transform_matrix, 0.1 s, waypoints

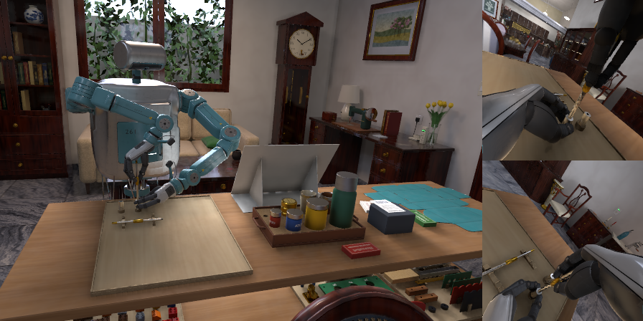R 453 -74 963, 0 0 -100, 6 -100 0, 3, tips 12 38 124, 25 58 126, 6 55 125. L 456 -71 864, -31 -85 -42, -94 34 0, 10, tips 15 -34 124, 24 -58 125, 7 -59 125. Base. Camera 1665 -282 1391, -85 44 -28, 45 89 6
right matrix: 0.998 0.060 0.004 0.453 0.060 -0.998 0.004 -0.074 0.004 -0.003 -1.000 0.963; gripper: 0.003; thumb: 0.012 0.038 0.124; index: 0.025 0.058 0.126; middle: 0.006 0.055 0.125
left matrix: -0.143 -0.939 -0.312 0.456 -0.393 0.344 -0.853 -0.071 0.908 0.001 -0.418 0.864; gripper: 0.010; thumb: 0.015 -0.034 0.124; index: 0.024 -0.058 0.125; middle: 0.007 -0.059 0.125
base: 0.000 0.000 0.000

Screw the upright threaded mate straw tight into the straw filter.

right matrix: 0.998 0.068 0.004 0.453 0.068 -0.998 0.003 -0.074 0.005 -0.003 -1.000 0.963; thumb: 0.013 0.038 0.124; index: 0.025 0.059 0.125; middle: 0.006 0.055 0.124
left matrix: -0.138 -0.940 -0.313 0.456 -0.381 0.342 -0.859 -0.071 0.914 0.001 -0.405 0.865; gripper: 0.000; thumb: 0.017 -0.052 0.117; index: 0.022 -0.048 0.122; middle: 0.006 -0.050 0.121
